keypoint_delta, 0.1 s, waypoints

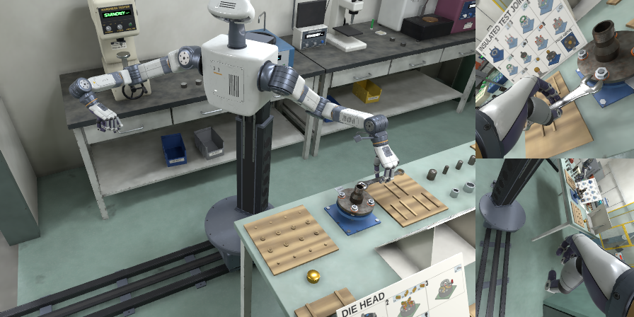R -569 913 1363, -5 97 -25, 98 0 -18, 22, tips 16 21 107, 17 72 108, 7 44 74, -10 40 66, -22 39 60. L 575 1001 1157, 0 100 0, -43 0 90, 15, tips 14 -33 124, 23 -62 125, 7 -63 125, -10 -43 56, -22 -42 51. Base. Camera 1906, 0 61 79, 100 1 0

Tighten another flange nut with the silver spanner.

R499500500497500501506500499t500500501i500501500m500500500r500500500l500500500 L494500495506500485494500511t502478492i499510497m499510496r500500500l500500501 B500500500
